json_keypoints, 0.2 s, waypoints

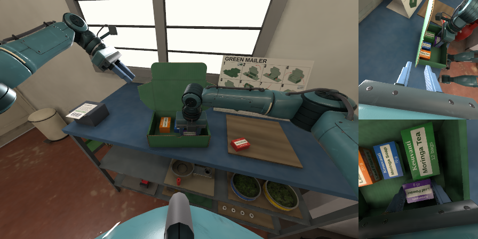R 483 -45 853, 15 -1 -99, -1 -100 0, 58. L 601 198 1058, 0 -64 -76, -100 0 0, 32. Base. Head 0 40. Camera 114 0 1248, 76 0 -64, 0 -100 0
{"right": {"points": [465.0, -44.6, 971.3, 483.2, -6.3, 852.4, 482.2, -84.5, 852.8]}, "left": {"points": [601.3, 275.5, 1149.8, 574.7, 198.2, 1058.2, 626.8, 198.2, 1057.9]}, "base": [0.0, 0.0, 0.000], "head": [-0.001, 0.700]}

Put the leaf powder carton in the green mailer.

{"right": {"points": [465.0, -44.4, 971.3, 483.6, -0.3, 852.4, 481.7, -90.5, 852.9]}, "left": {"points": [601.3, 275.5, 1149.8, 574.7, 198.2, 1058.2, 626.7, 198.1, 1058.0]}}
